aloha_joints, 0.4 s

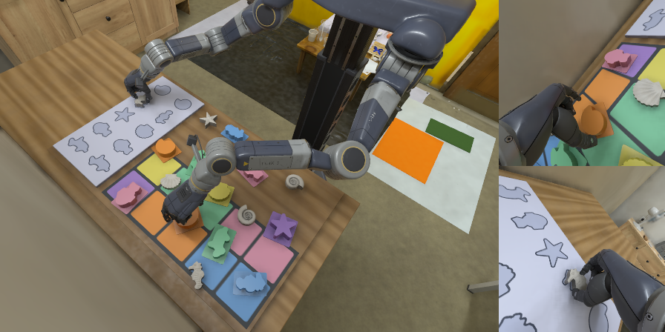R joints 79 49 -71 94 14 -91 62, 450 -509 41, -1 0 -100, 41 -91 0, 16, tips 15 25 125, 15 67 125, 7 45 65, -10 42 57, -22 42 52. L joints 0 72 -67 49 45 -61 28, 670 -44 76, 0 0 -100, -94 33 0, 56, tips 15 1 124, 15 -95 125, 6 -43 74, -10 -40 66, -22 -39 59. Torso joints 592. Base. Camera 812 249 783, -45 -30 -84, -63 78 6
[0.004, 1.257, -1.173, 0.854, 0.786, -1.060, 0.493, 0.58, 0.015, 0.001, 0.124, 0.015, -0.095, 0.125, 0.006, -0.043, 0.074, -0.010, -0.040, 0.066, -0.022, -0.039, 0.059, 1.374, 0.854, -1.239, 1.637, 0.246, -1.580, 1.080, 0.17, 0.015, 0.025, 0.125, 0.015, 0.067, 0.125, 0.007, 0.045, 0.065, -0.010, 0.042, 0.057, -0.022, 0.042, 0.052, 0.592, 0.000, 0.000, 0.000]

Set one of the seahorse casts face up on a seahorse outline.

[0.003, 1.258, -1.173, 0.853, 0.786, -1.060, 0.492, 0.58, 0.015, 0.002, 0.124, 0.015, -0.095, 0.125, 0.006, -0.043, 0.074, -0.010, -0.040, 0.066, -0.021, -0.039, 0.059, 1.375, 0.851, -1.241, 1.642, 0.243, -1.583, 1.082, 0.01, 0.015, 0.031, 0.123, 0.016, 0.061, 0.124, 0.007, 0.044, 0.065, -0.011, 0.042, 0.058, -0.021, 0.042, 0.052, 0.592, 0.000, 0.000, 0.000]
